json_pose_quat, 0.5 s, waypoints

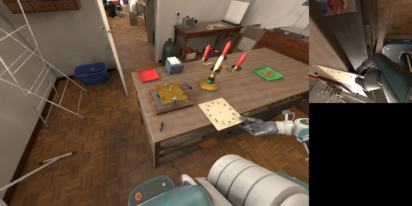R 240 -585 850, 73 68 10, 2 11 -99, 1, tips 15 37 125, 24 52 126, 6 53 125, -10 44 56, -22 42 51. Base. Head -20 50. Camera 122 -33 1354, 60 -22 -77, -34 -94 0
{"arm": {"position": [0.240, -0.585, 0.850], "rotation": [0.689, -0.608, 0.288, -0.271], "gripper": 0.001, "thumb": [0.015, 0.037, 0.125], "index": [0.024, 0.052, 0.126], "middle": [0.006, 0.053, 0.125], "ring": [-0.010, 0.044, 0.056], "little": [-0.022, 0.042, 0.051]}, "base": [0.000, 0.000, 0.000], "head": [-0.348, 0.874]}

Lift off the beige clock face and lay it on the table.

{"arm": {"rotation": [0.689, -0.607, 0.288, -0.271], "gripper": 0.020, "thumb": [0.015, 0.029, 0.124], "index": [0.023, 0.065, 0.125], "middle": [0.006, 0.065, 0.125], "ring": [-0.010, 0.041, 0.062], "little": [-0.022, 0.040, 0.055]}}
